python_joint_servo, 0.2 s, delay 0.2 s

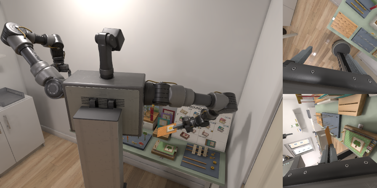R joints 55 77 -103 91 -19 53 -67, 355 -397 994, 7 89 -44, 2 -44 -90, 3. L joints -24 133 24 117 -65 31 142, 424 436 1292, 0 0 -100, 0 -100 0, 110. Torso joints 918. Base. Camera -719 -216 1797, 89 6 -45, 8 -100 3
right.servo_j([0.956, 1.343, -1.804, 1.582, -0.331, 0.920, -1.171])
right.gripper.move(0.003)
left.servo_j([-0.414, 2.317, 0.419, 2.040, -1.132, 0.538, 2.476])
left.gripper.move(0.110)
torso.move(0.918)
base.move(0.000, 0.000, 0.000)

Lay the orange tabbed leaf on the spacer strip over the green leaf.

right.servo_j([0.332, 1.216, -1.589, 1.368, 0.423, 1.066, -0.833])
right.gripper.move(0.000)
left.servo_j([-0.414, 2.316, 0.419, 2.041, -1.132, 0.537, 2.477])
